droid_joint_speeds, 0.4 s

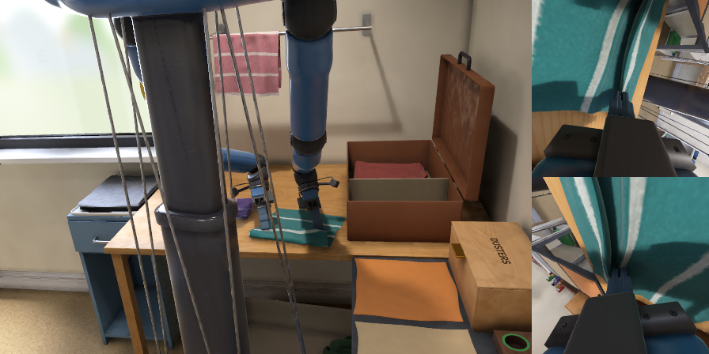R joints -22 21 41 -9 -100 -84, 364 -137 780, -50 -36 -78, 79 17 -59, 2. L joints -16 13 53 28 -97 -63, 328 36 786, -58 -32 -75, -75 -16 64, 2. Torso joints 798. Base. Camera -895 -507 1516, 85 37 -38, 37 -93 -8

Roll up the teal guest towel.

[-0.02, -0.25, 0.59, -0.04, -0.17, 0.01, 0.93, 0.00, 0.00, 0.01, 0.00, 0.00, 0.00, 0.95, 0.000, 0.000, 0.000, 0.000]
